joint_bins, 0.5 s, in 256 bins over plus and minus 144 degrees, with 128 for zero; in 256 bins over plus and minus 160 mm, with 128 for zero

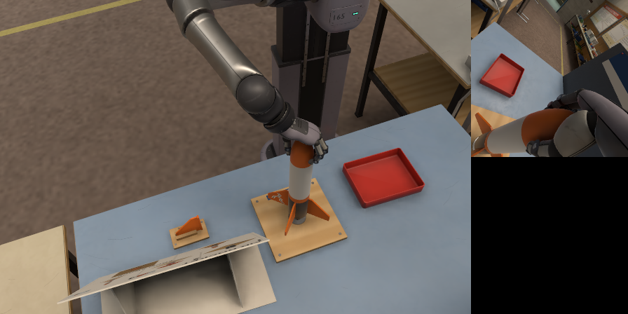R joints 136 63 36 96 -41 -56 -61, 486 -229 1062, 1 -2 -100, 35 94 -2, 41, tips 12 11 104, 18 64 105, 3 65 105, -11 58 102. Torso joints 834. Base. Camera 994 -426 1780, -60 6 -80, 21 97 -8

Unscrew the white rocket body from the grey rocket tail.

115 111 135 107 129 96 82 82 129 128 128 128 128 128 128 128 128 128 128 128 128 128 128 128
